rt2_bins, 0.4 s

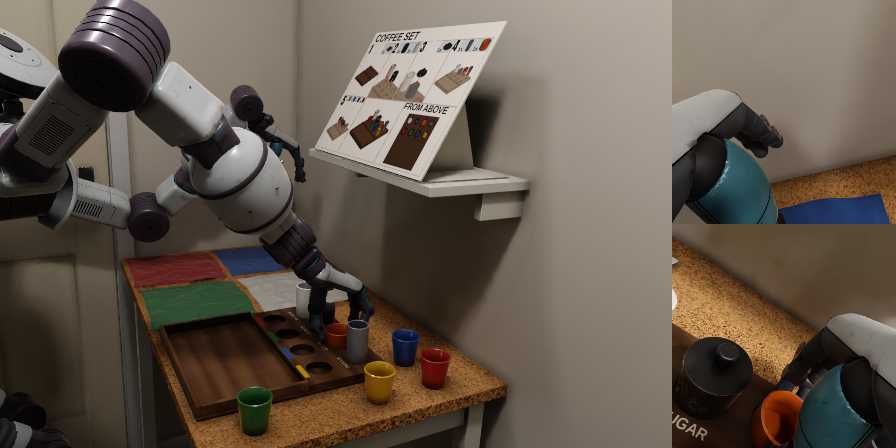R 556 -636 52, 4 -1 -100, 95 -31 5, 50, tips 21 20 153, 30 91 155, 5 91 154. L 839 -112 263, 0 0 -100, -100 0 0, 119, tips 21 13 152, 30 -130 154, 6 -130 154. Base. Camera -231 -1388 570, 69 68 -26, 71 -71 4

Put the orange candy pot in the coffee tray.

0 128 128 128 128 128 128 140 128 114 130 129 137 130 128 134 129 128 128 128 128 128 128 0 128 128 128 128 128 128 128 128 128 128 128 128
